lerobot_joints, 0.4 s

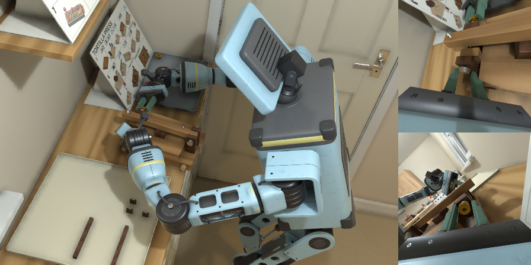R joints 67 39 -44 67 -35 67 -68, 591 -192 76, 16 99 -1, 89 -15 -44, 33. L joints 94 22 -76 85 -107 44 -52, 612 -41 71, 35 -67 -65, -82 12 -57, 28. Torso joints 429. Base. Camera 266 1184 1380, 5 -71 -71, -98 -17 10
{"right_j1.pos": 66.8, "right_j2.pos": 39.4, "right_j3.pos": -43.8, "right_j4.pos": 66.5, "right_j5.pos": -34.9, "right_j6.pos": 67.0, "right_j7.pos": -68.4, "right_grip.pos": 30, "left_j1.pos": 93.5, "left_j2.pos": 21.8, "left_j3.pos": -76.2, "left_j4.pos": 84.5, "left_j5.pos": -107.1, "left_j6.pos": 44.5, "left_j7.pos": -51.6, "left_grip.pos": 26, "t1.pos": 429.2, "forward.pos": 0.0, "left.pos": 0.0, "turn_left.pos": 0.0}

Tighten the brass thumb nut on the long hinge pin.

{"right_j1.pos": 63.6, "right_j2.pos": 36.3, "right_j3.pos": -35.6, "right_j4.pos": 66.3, "right_j5.pos": -42.1, "right_j6.pos": 69.8, "right_j7.pos": -105.4, "right_grip.pos": 30, "left_j1.pos": 98.7, "left_j2.pos": 11.2, "left_j3.pos": -73.0, "left_j4.pos": 60.2, "left_j5.pos": -82.4, "left_j6.pos": 67.4, "left_j7.pos": -59.2, "left_grip.pos": 26, "t1.pos": 429.3, "forward.pos": -0.1, "left.pos": 0.1, "turn_left.pos": 0.0}
